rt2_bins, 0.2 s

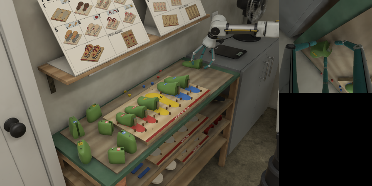R 684 -521 42, 34 -1 -94, -43 89 -17, 76, tips 0 -44 199, 38 22 200, -38 22 200. Base. Camera -86 848 785, 59 -61 -53, -74 -67 -5

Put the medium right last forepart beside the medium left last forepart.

0 129 129 126 128 128 128 144 128 128 128 128 128 128 128 128 128 128 128 128
